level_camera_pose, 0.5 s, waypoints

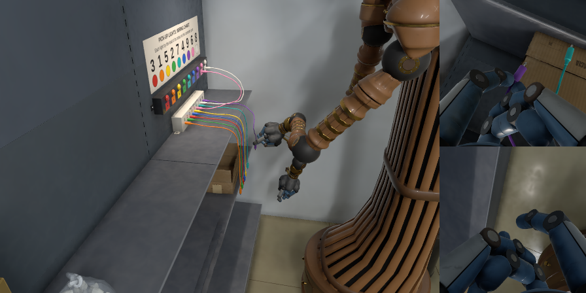R 322 1260 1603, -29 95 9, 68 27 -68, 0, tips 0 28 137, 20 1 179, 0 -25 92, -20 0 178. L 162 866 1605, -69 61 38, 39 76 -52, 0, tips 0 -28 136, 11 0 177, 0 26 89, -10 0 177. Base. Camera 1641, -2 48 88, 100 5 0
R580815651471595509568527432000t500500500i500500500m500500500r500500500 L541716651431561538539576448000t500500500i500500500m500500500r500500500 B500500500

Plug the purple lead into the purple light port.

Rt500507486i500499500m500501512 L542702651434565538516562423000t500495489i485500491m500499513r515499491
